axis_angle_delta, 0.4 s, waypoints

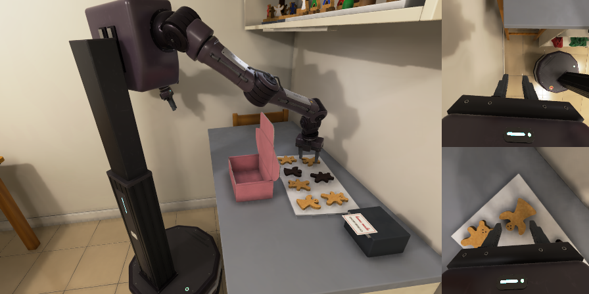R 516 -509 41, 24 2 -97, 7 -100 0, 61. L 428 336 185, 19 -22 -96, -76 -65 0, 30. Base. Camera -454 -804 607, 67 58 -46, 63 -77 -6

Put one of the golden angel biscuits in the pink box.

right position: -0.1 0.0 -1.5; rotation: -0.95 -0.15 0.27 0.1; gripper: 5.8
left position: 0.0 0.0 0.0; rotation: 0.29 -0.94 -0.16 0.1
base: 0.0 0.0 0.0
